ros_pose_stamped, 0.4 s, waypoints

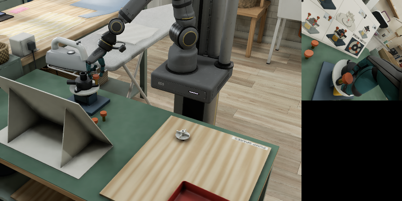R 383 -238 134, 0 0 -100, 84 -55 0, 17, tips 13 18 104, 13 60 106, 6 36 62. Base. Camera 1377 569 811, -74 -41 -53, -49 87 1
pose: {position: {x: 0.3835, y: -0.2380, z: 0.1338}, orientation: {x: -0.880, y: -0.475, z: 0.000, w: 0.002}}
gripper: {position: 0.0175}
thumb: {thumb_x: 0.0127, thumb_y: 0.0182, thumb_z: 0.1044}
index: {index_x: 0.0125, index_y: 0.0604, index_z: 0.1058}
middle: {middle_x: 0.0055, middle_y: 0.0362, middle_z: 0.0619}
base: {forward: 0.0000, left: 0.0000, turn_left: 0.000}

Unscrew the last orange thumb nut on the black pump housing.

pose: {position: {x: 0.3841, y: -0.2374, z: 0.1340}, orientation: {x: -0.965, y: -0.264, z: -0.003, w: 0.001}}
gripper: {position: 0.0176}
thumb: {thumb_x: 0.0120, thumb_y: 0.0175, thumb_z: 0.1045}
index: {index_x: 0.0125, index_y: 0.0603, index_z: 0.1058}
middle: {middle_x: 0.0055, middle_y: 0.0363, middle_z: 0.0617}
base: {forward: 0.0001, left: 0.0001, turn_left: 0.000}
